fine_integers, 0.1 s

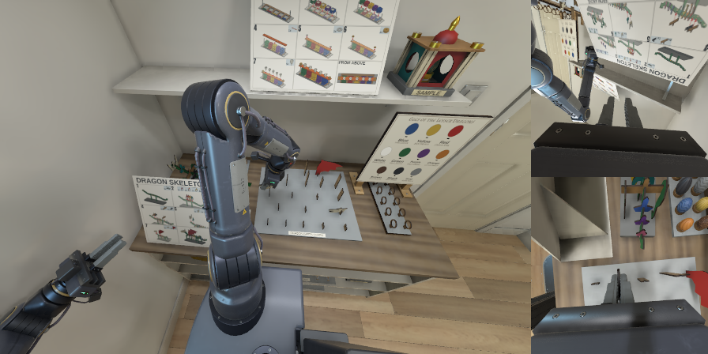R 16 -531 170, 34 -1 -94, -2 -100 1, 4. L 398 -231 271, -56 -82 14, 82 -57 -8, 18. Base. Head -86 49. Camera -22 -79 761, 5 -65 -76, -100 -7 0
1641,-53129,17018,30850,-221,5463,366,39817,-23057,27060,14848,8659,-17867,1826,0,0,0,-14986,8635

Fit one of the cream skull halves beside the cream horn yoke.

5613,-54246,20141,30913,-385,5586,11,39817,-23075,27062,14851,8668,-17858,1826,-16,2,-1,-14972,8632
